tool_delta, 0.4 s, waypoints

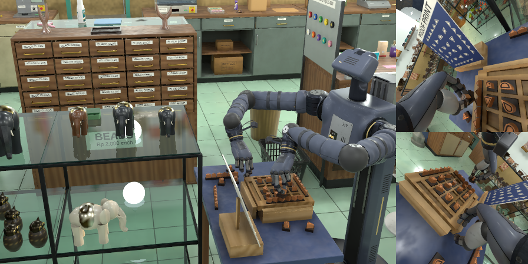R 197 956 1735, 0 100 0, 39 0 -92, 26, tips 15 26 124, 24 67 126, 6 67 125, -10 40 66, -21 39 59. L 320 919 1530, 21 96 -21, 67 2 74, 8, tips 15 -35 124, 23 -58 125, 6 -58 125, -10 -43 56, -22 -42 51. Camera 1828, 0 41 91, 100 0 0

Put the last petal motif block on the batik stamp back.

R498455510500500472501t500500500i500500500m500500500r500500500l500500500 L505532494485500451492t500490497i499504499m500505498r500500500l500500500
